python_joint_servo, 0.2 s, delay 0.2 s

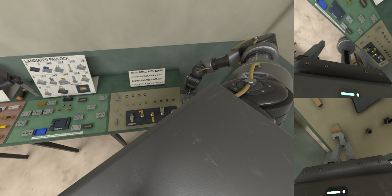R joints 59 77 -107 100 -44 -14 155, 305 -546 29, 0 0 -100, 74 68 0, 17. L joints 124 25 -121 96 -72 29 158, 550 228 406, 0 0 -100, 0 -100 0, 110. Torso joints 916. Head -36 58. Camera 107 -41 745, 43 -31 -85, -58 -81 0
right.servo_j([1.025, 1.351, -1.864, 1.749, -0.765, -0.243, 2.710])
right.gripper.move(0.017)
left.servo_j([2.160, 0.431, -2.109, 1.677, -1.249, 0.499, 2.753])
left.gripper.move(0.110)
torso.move(0.916)
head.move(-0.624, 1.007)

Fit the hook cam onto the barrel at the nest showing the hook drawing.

right.servo_j([1.134, 1.395, -1.840, 1.894, -0.915, -0.277, 2.607])
right.gripper.move(0.009)
left.servo_j([2.159, 0.430, -2.110, 1.672, -1.248, 0.501, 2.749])
head.move(-0.622, 1.007)
